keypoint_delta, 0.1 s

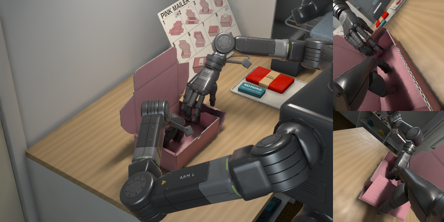R 121 968 1322, -7 99 -8, -60 -11 -79, 96, tips 15 -12 123, 21 106 124, 4 107 125, -12 105 122, -28 99 105. L 20 1026 1225, -11 99 9, -54 2 -84, 45, tips 15 -17 125, 24 -77 125, 7 -77 125, -10 -40 66, -21 -39 60. Base. Camera 1044, 0 59 81, 100 0 0

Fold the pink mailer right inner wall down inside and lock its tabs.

R499501501501499499501499499t500500500i500500500m500500500r500502499l499505497 L498517498494498488505500505t496507500i502494501m500500500r500500500l500500500 B500500500
